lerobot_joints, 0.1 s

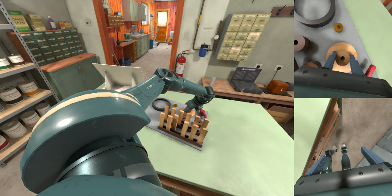R joints 131 42 -125 120 -66 72 -115, 379 -171 1079, 0 0 -100, 0 -100 0, 110. L joints 86 38 -114 53 -103 73 109, 585 448 891, 3 44 -90, 100 -6 0, 42. Torso joints 446. Base. Head 63 35. Camera 70 78 1391, 37 72 -58, 89 -46 0
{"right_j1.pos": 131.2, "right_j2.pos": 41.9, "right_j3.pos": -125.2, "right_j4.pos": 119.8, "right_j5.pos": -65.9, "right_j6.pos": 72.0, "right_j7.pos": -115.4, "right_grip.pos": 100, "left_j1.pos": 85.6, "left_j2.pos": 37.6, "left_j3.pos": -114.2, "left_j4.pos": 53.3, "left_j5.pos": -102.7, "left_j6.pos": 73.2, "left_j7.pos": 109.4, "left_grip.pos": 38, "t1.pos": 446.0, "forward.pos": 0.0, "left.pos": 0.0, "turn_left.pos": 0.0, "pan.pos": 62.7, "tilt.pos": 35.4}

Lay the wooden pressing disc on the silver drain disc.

{"right_j1.pos": 131.2, "right_j2.pos": 41.9, "right_j3.pos": -125.2, "right_j4.pos": 119.8, "right_j5.pos": -65.9, "right_j6.pos": 72.0, "right_j7.pos": -115.3, "right_grip.pos": 100, "left_j1.pos": 86.0, "left_j2.pos": 37.8, "left_j3.pos": -114.2, "left_j4.pos": 53.8, "left_j5.pos": -102.7, "left_j6.pos": 73.6, "left_j7.pos": 109.4, "left_grip.pos": 26, "t1.pos": 446.1, "forward.pos": -0.2, "left.pos": 0.1, "turn_left.pos": 0.0, "pan.pos": 62.7, "tilt.pos": 35.4}
